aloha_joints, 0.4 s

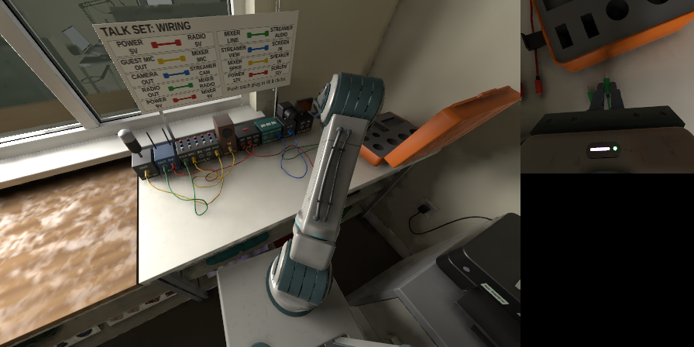R joints 38 35 6 88 -40 52 91, 507 -424 30, -9 -49 -87, -98 19 0, 11. Torso joints 320. Base. Camera -2 125 548, 62 -21 -75, -32 -95 0
[0.664, 0.610, 0.105, 1.531, -0.704, 0.914, 1.590, 0.10, 0.320, 0.000, 0.000, 0.000]

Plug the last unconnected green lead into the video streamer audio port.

[0.699, 0.517, 0.165, 1.397, -0.644, 1.107, 1.445, 0.00, 0.319, 0.000, 0.000, 0.000]
